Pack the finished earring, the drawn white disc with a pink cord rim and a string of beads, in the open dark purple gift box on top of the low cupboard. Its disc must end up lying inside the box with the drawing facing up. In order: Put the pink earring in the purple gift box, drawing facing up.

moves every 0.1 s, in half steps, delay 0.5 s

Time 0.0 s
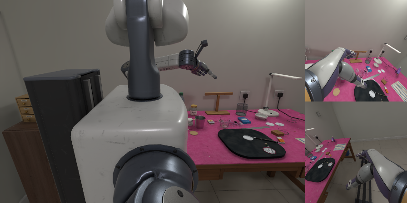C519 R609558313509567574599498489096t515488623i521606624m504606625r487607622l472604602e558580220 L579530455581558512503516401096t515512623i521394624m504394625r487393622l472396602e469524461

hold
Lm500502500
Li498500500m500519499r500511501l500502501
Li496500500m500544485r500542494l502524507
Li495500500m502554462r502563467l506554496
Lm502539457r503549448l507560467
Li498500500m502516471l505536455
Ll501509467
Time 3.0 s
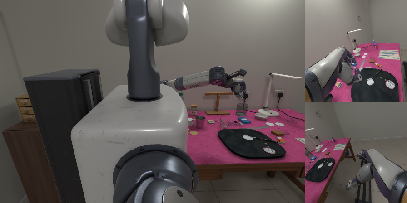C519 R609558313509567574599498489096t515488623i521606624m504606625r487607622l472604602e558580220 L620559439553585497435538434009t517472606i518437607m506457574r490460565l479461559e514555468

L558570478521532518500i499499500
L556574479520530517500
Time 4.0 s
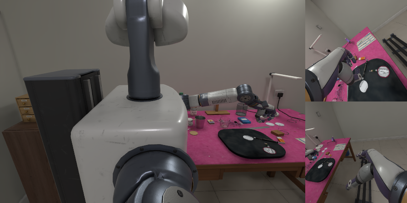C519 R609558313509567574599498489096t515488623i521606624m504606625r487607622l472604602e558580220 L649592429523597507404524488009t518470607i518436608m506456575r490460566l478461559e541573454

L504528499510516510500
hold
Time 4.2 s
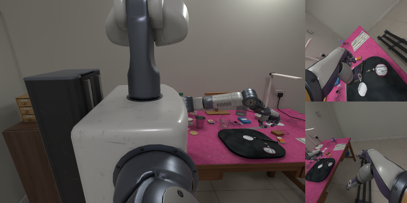C519 R609558313509567574599498489096t515488623i521606624m504606625r487607622l472604602e558580220 L654602427517598512401516502009t518470607i518436608m506456575r490460566l478461559e546574451

L500502500
hold
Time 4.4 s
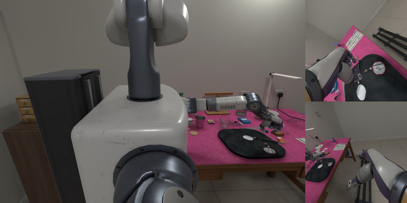C519 R609558313509567574599498489096t515488623i521606624m504606625r487607622l472604602e558580220 L656609426512598517401510513009t518470607i518436608m506456575r490460566l478461559e549575448

hold
L500516506
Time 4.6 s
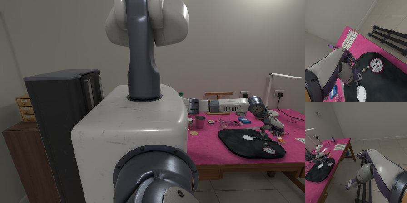C519 R609558313509567574599498489096t515488623i521606624m504606625r487607622l472604602e558580220 L657614426509597521403504522009t518470607i518436608m506456575r490460566l478461559e551575446

L502532510500498500500
L503550511
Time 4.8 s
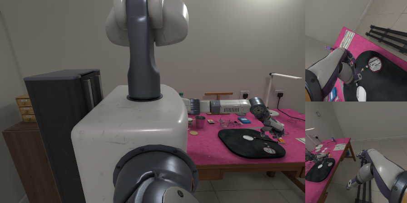C519 R609558313509567574599498489096t515488623i521606624m504606625r487607622l472604602e558580220 L657616425508597523403502525009t518470607i518436608m506456575r490460566l478461559e552575445

L503554508500498500500
L501552504500498500500
L501544501
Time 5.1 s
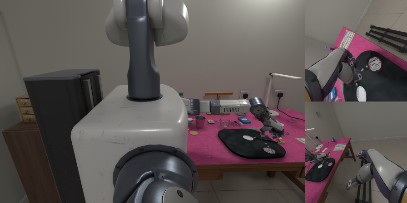C519 R609558313509567574599498489096t515488623i521606624m504606625r487607622l472604602e558580220 L657616425508597523403502525009t518470607i518436608m506456575r490460566l478461559e552575445

L500530500
L500522500
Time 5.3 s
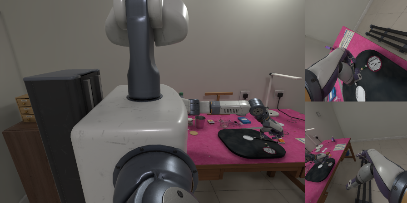C519 R609558313509567574599498489096t515488623i521606624m504606625r487607622l472604602e558580220 L657618426508597523403502525009t518470607i518436608m506456575r490460566l478461559e552576445

hold
hold
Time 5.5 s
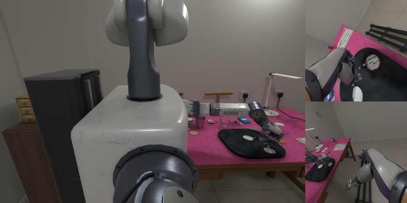C519 R609558313509567574599498489096t515488623i521606624m504606625r487607622l472604602e558580220 L657623427507597523403501524009t518470607i518436608m506456575r490460566l478461559e551578444

hold
Lt500495500i501505500
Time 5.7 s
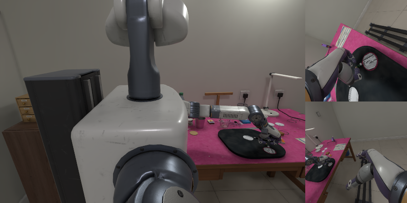C519 R609558313509567574599498489096t515488623i521606624m504606625r487607622l472604602e558580220 L658628428507597523403502524009t518470607i518436608m506456575r490460566l478461559e551580444

hold
Li501505500
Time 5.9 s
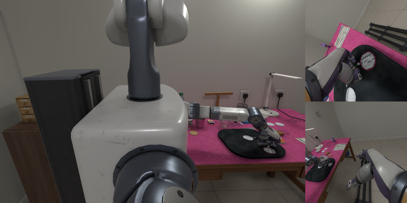C519 R609558313509567574599498489096t515488623i521606624m504606625r487607622l472604602e558580220 L658630427507597523403502524009t518470607i518436608m506456575r490460566l478461559e551581443

Li500504501
Lt500499500i500504501
Lt500498500i500504501
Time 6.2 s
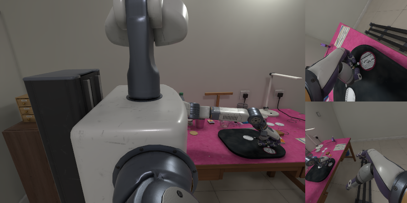C519 R609558313509567574599498489096t515488623i521606624m504606625r487607622l472604602e558580220 L658630428507597523403502524009t518470607i518436608m506456575r490460566l478461559e551581443

Lt500501499i500501499
Lt500499498i500502498m500500498r500500499l501500499
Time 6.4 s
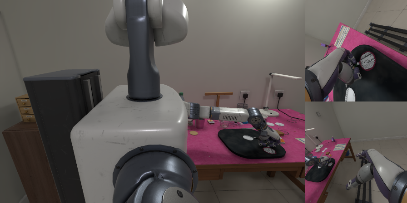C519 R609558313509567574599498489096t515488623i521606624m504606625r487607622l472604602e558580220 L658630427507597523403502524003t517466606i518440607m506456574r490460566l478461559e551581443

Lt501498498i501503498m500500497r500500497l501500497
Lt501496498m500500497
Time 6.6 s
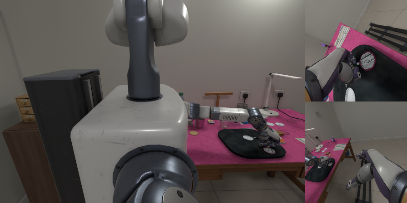C519 R609558313509567574599498489096t515488623i521606624m504606625r487607622l472604602e558580220 L658630427507597523403502524001t517465606i519442607m506456575r490460566l478461559e551581443

Lt500497499m500500497r500500497l501500497
Lt500497499i500503499m500500497r500500497
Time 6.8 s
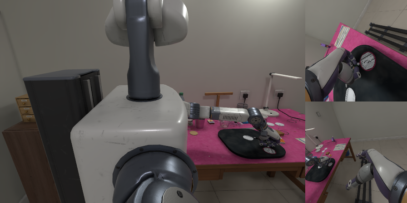C519 R609558313509567574599498489096t515488623i521606624m504606625r487607622l472604602e558580220 L658630427508597523403502524000t517465607i519444608m506457574r490460566l478461559e551581443

Lm500500497l500500498
Lm500500497r500500497l500499498
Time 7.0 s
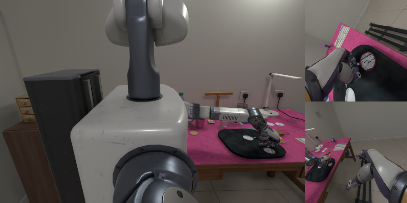C519 R609558313509567574599498489096t515488623i521606624m504606625r487607622l472604602e558580220 L658630427507597523403502524000t517466606i519444607m506456574r490460566l479461559e551581443

Lm500500497
L499500501
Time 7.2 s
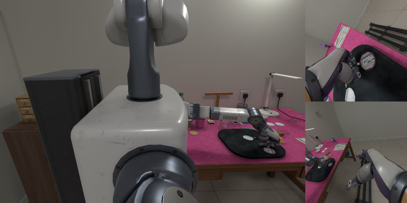C519 R609558313509567574599498489096t515488623i521606624m504606625r487607622l472604602e558580220 L658630427507597523403502524000t518465605i519444607m506456572r490460563l479461557e551581443

L500492500m500499498r500499499l500499499
L499482499
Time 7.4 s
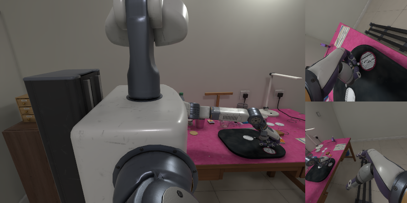C519 R609558313509567574599498489096t515488623i521606624m504606625r487607622l472604602e558580220 L658630427507597523403502524000t518465605i519444607m506456570r490460562l479461555e551581443

L500468494504498499500t500498500i500502500r499498499
L497462489507498498500m500500501r499499500l500500501
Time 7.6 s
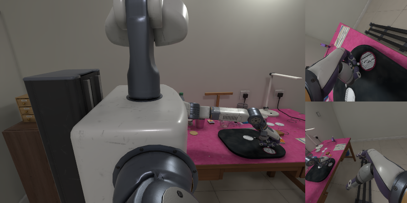C519 R609558313509567574599498489096t515488623i521606624m504606625r487607622l472604602e558580220 L658630427507597523403502524000t518465606i519444607m506456568r490460560l479461554e551581443

L497458480510500498500m500501502r500500501
L495462476510500498500i500503498r500500502
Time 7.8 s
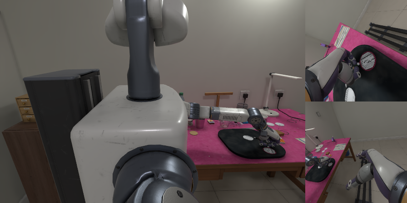C519 R609558313509567574599498489096t515488623i521606624m504606625r487607622l472604602e558580220 L658630427507597523403502524000t518465606i519444607m506456566r490460559l479460553e551581443

L494464469511500497500
L492468465511500497500
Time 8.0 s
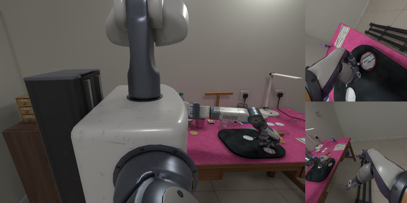C519 R609558313509567574599498489096t515488623i521606624m504606625r487607622l472604602e558580220 L657629427507597523403502524000t518465606i519444607m506455565r490459558l479459553e551580443

L491470463510500498500
L492470465510500498500
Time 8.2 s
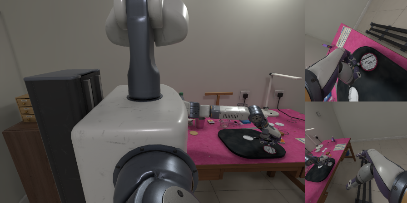C519 R609558313509567574599498489096t515488623i521606624m504606625r487607622l472604602e558580220 L657625427508596525403502523000t518465606i519444608m506455565r490458558l478459553e551579444

L493466470
L494460477
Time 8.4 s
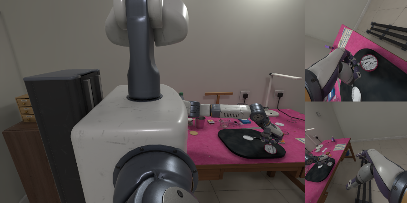C519 R609558313509567574599498489096t515488623i521606624m504606625r487607622l472604602e558580220 L657622424508595529403501523000t518465606i519444608m506456567r490459559l478459554e552578444

L494446492503492500500
L492434503506486503500
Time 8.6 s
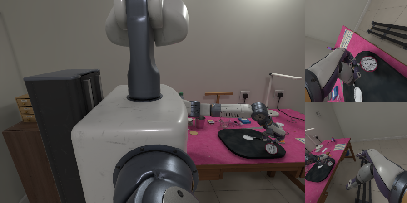C519 R609558313509567574599498489096t515488623i521606624m504606625r487607622l472604602e558580220 L656618421509594532403502523000t518465606i519444608m506456567r490458560l478459554e552578444

L480422520507482501500
L469418534509480503500
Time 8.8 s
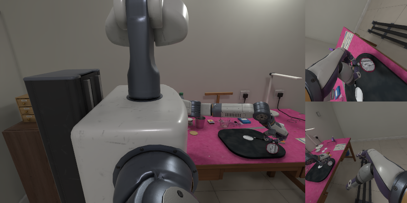C519 R609558313509567574599498489096t515488623i521606624m504606625r487607622l472604602e558580220 L655616418510593535403502523000t518465606i519444608m506456567r490458560l478459554e553578443

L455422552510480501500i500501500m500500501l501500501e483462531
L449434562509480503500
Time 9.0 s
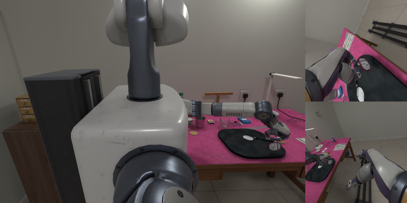C519 R609558313509567574599498489096t515488623i521606624m504606625r487607622l472604602e558580220 L655613416510593536403502523000t518465606i519444608m506456567r490458560l478459554e554577443

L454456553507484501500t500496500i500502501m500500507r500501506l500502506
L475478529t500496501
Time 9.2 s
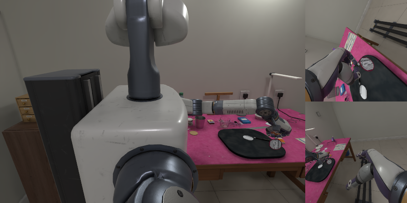C519 R609558313509567574599498489096t515488623i521606624m504606625r487607622l472604602e558580220 L654606416508592538402501519000t518465606i519444608m506456567r490458560l478459554e555575443

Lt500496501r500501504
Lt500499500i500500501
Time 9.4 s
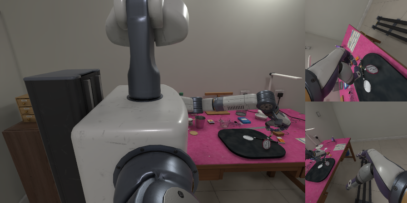C519 R609558313509567574599498489096t515488623i521606624m504606625r487607622l472604602e558580220 L651598419506591541401500513000t518463606i519447606m506456567r490458560l478459554e555572444

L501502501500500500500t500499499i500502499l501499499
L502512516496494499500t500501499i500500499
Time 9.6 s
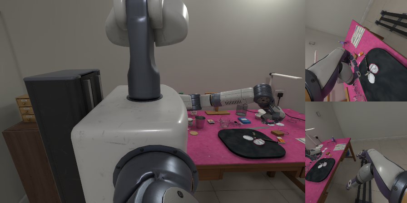C519 R609558313509567574599498489096t515488623i521606624m504606625r487607622l472604602e558580220 L648593423503590543400500508000t518463606i519447607m506456567r490458560l479459554e553568448

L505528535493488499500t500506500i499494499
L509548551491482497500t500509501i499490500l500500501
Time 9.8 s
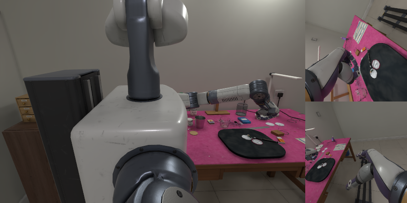C519 R609558313509567574599498489096t515488623i521606624m504606625r487607622l472604602e558580220 L643588428501589545400500502000t518461606i519447608m507457572r490459565l478461559e551567450

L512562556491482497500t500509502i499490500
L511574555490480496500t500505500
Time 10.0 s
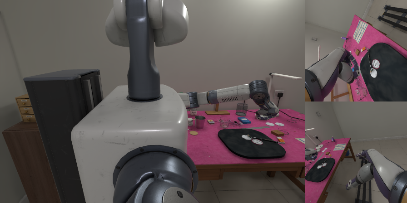C519 R609558313509567574599498489096t515488623i521606624m504606625r487607622l472604602e558580220 L643588428500589545400499502000t518460607i519447608m507457574r490460566l478461560e551567450

L509578551490482496500
L505574541490482496500
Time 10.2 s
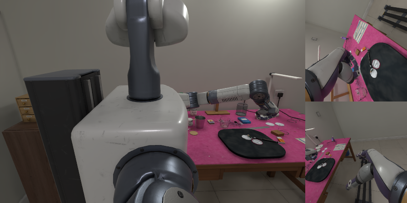C519 R609558313509567574599498489096t515488623i521606624m504606625r487607622l472604602e558580220 L643589429500589545400500501000t518460606i519447608m507457574r490460566l479461559e551567450

L505566532490482499500
L503552523491482497500
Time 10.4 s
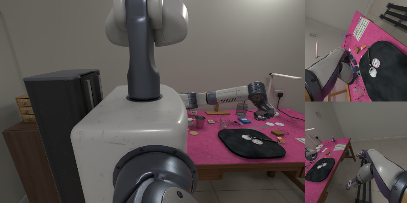C519 R609558313509567574599498489096t515488623i521606624m504606625r487607622l472604602e558580220 L644593433498591542400500496001t518465607i518442608m506456574r490460566l479461559e549568450

L503538514493486499500
L502522507496492499500
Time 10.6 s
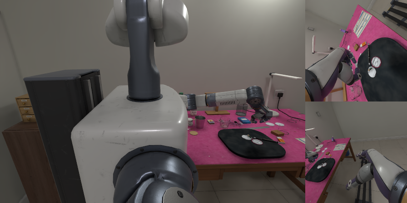C519 R609558313509567574599498489096t515488623i521606624m504606625r487607622l472604602e558580220 L645598437497592540400501491007t518469608i518437608m506456574r490460566l479461560e548571451

hold
hold
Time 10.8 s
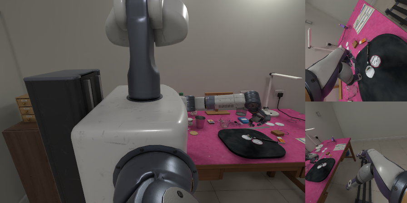C519 R609558313509567574599498489096t515488623i521606624m504606625r487607622l472604602e558580220 L645607443495593536401502483009t518470607i518436608m506456574r490460566l479461560e546573451

L500500500
hold
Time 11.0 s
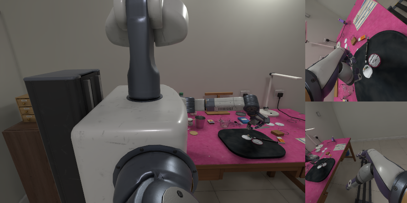C519 R609558313509567574599498489096t515488623i521606624m504606625r487607622l472604602e558580220 L646613445494594532403501477009t518470607i518436608m506456574r490460566l479461560e546575450

L500506503t500499500i500501500
L499518507503502500500t500496499i500503499m500500498r500500498l500500498
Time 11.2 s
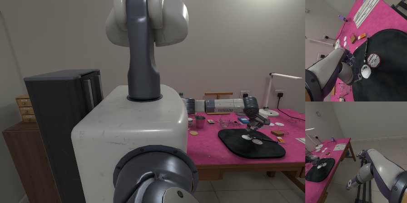C519 R609558313509567574599498489096t515488623i521606624m504606625r487607622l472604602e558580220 L646615446493595531403501474009t518470607i518436608m506456574r490460566l479461560e546576450

L496532510506504500500t500499500i500501500m500500501r501500500l500500499
L496546510507506501500t500497499i500502499m500500499r500500499l500500499
L499550507507506501500t500501500i500500501m500500501r500500501l500500501
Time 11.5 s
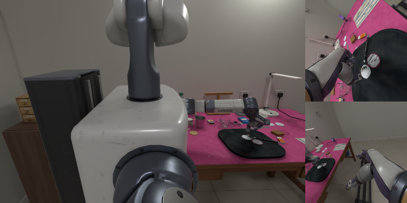C519 R609558313509567574599498489096t515488623i521606624m504606625r487607622l472604602e558580220 L646616446493595530403501474009t518470607i518436608m506456574r490460566l479461560e546576450

L499550501507506501500e497510497
L500538500507504501500
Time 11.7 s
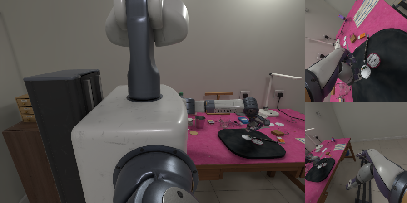C519 R609558313509567574599498489096t515488623i521606624m504606625r487607622l472604602e558580220 L646616446493595530403501474008t518469607i518436608m506456574r490460566l479461560e546576450

L500526500
L500516500
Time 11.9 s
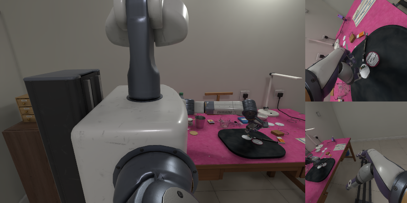C519 R609558313509567574599498489096t515488623i521606624m504606625r487607622l472604602e558580220 L646620448494594532403502475006t518468606i518437607m507457574r491460565l478461559e546577450

hold
hold
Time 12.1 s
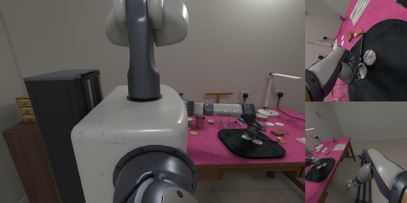C519 R609558313509567574599498489096t515488623i521606624m504606625r487607622l472604602e558580220 L645625448494594535403502478005t518468606i518438608m507457573r490460565l478461559e545578449

hold
hold
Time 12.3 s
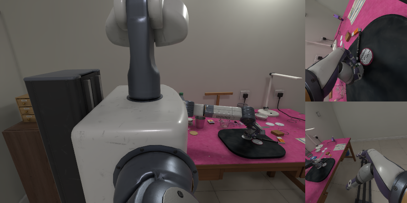C519 R609558313509567574599498489096t515488623i521606624m504606625r487607622l472604602e558580220 L645628448494593537402502479006t518468606i518437608m507457574r490460566l478461560e545579449

hold
Lt500495500i500505500
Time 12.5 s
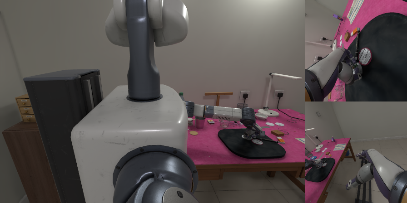C519 R609558313509567574599498489096t515488623i521606624m504606625r487607622l472604602e558580220 L646629448494593537402502479006t518469606i518438608m507457574r490460566l478461560e545580449

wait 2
Li500504500
Lt500503500i500500501
Lt500501499i500502499m500500499r500500499l501500499
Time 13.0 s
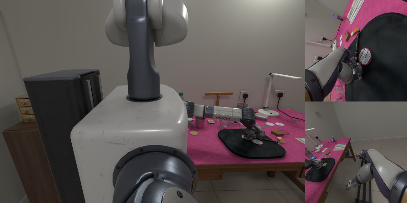C519 R609558313509567574599498489096t515488623i521606624m504606625r487607622l472604602e558580220 L646629448494593537402502479006t518469606i518438608m507457574r490460566l478461560e545580449

Lt501499498i501502498m500500497r500500497l501500497
Lt501497499i501504499
